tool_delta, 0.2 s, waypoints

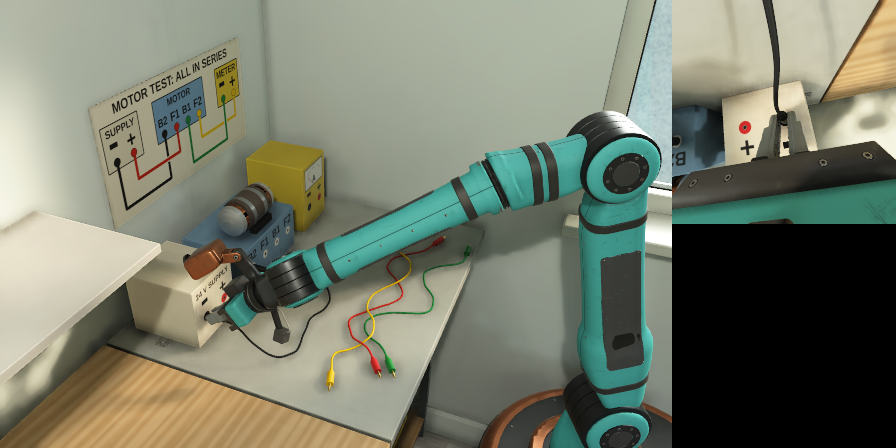R -236 788 947, -72 62 31, -40 0 -92, 11. Camera 854, 0 52 85, 100 0 0

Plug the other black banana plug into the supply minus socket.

R501499500501500500519
